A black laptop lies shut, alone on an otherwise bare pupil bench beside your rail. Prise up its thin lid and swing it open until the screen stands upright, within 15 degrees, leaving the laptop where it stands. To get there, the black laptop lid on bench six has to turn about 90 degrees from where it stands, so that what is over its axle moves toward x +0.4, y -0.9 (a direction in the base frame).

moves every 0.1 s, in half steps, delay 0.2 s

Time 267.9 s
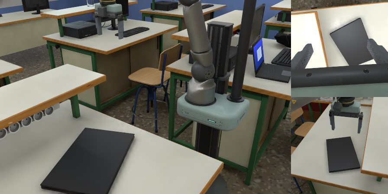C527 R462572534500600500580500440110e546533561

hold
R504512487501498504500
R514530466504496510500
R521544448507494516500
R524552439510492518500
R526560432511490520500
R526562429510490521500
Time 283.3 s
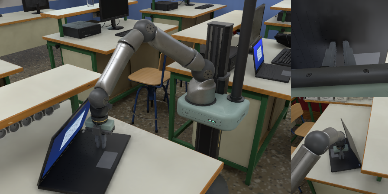C527 R453678485498600500597502477000e498569545

R523522497494500475500
R516520499493500467500
R510520499492500463500
R508520500490500465500
R507520499493500467500
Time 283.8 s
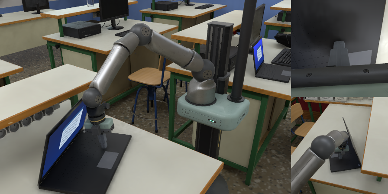C527 R455678485519598495595480477000e492576550

R507520499494500469500
R507520499493500470500
R507520499493500473500
R507522499496500482500
hold
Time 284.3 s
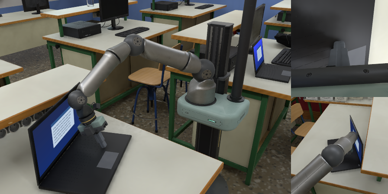C527 R454677485544589489587455480000e485589552

hold
R504516501503500511500e506484509
R504508501507502524500
R504500501507502530500
R504486501507500530500
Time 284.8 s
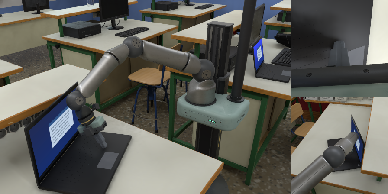C527 R455677485538592491590461479000e486585552

R508460500506500528500
R514440500507500527540
R530430502507500530540
R547428502507500533540
R559432503508500534540
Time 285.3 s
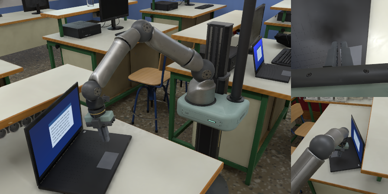C527 R459666485511599497597488477037e500565551

R566438502508500534540
R569446502510500533535
R566454502508500528500
R562462500506500520500
R555468502503500511500
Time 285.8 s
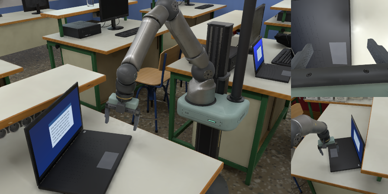C527 R477650486480598505595521477110e527543549

R531484500
hold
R500502500
hold
hold
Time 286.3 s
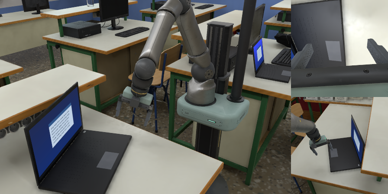C527 R484645486475597506594526477110e535539549

hold
hold
hold
hold
hold
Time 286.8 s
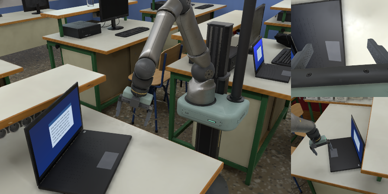C527 R484645486475597506594526478110e535539549

hold
hold
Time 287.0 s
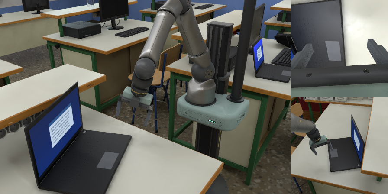C527 R484645486475597506594526478110e535539549

hold
hold
hold
hold
hold
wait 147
done
